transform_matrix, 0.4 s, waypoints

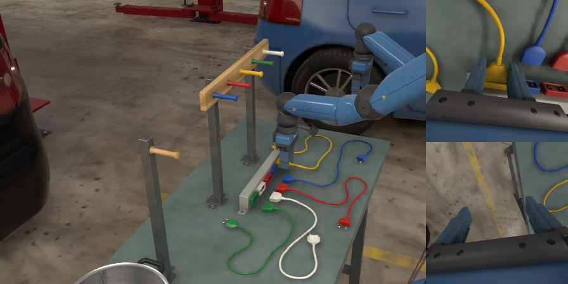R 531 -341 159, 0 0 -100, 0 100 0, 94. L 630 79 35, 0 0 -100, -12 99 0, 37. Base. Camera -31 1432 980, 51 -71 -49, -83 -55 -6
right matrix: -1.000 0.000 -0.001 0.531 0.000 1.000 0.000 -0.341 0.001 0.000 -1.000 0.159; gripper: 0.094
left matrix: -0.993 -0.115 -0.004 0.630 -0.115 0.993 0.002 0.079 0.003 0.003 -1.000 0.035; gripper: 0.037
base: 0.000 0.000 0.000

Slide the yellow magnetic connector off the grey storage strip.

right matrix: -1.000 0.000 0.000 0.531 0.000 1.000 0.000 -0.341 0.000 0.000 -1.000 0.159
left matrix: -0.993 -0.115 -0.004 0.619 -0.115 0.993 0.002 0.078 0.003 0.003 -1.000 0.035; gripper: 0.027
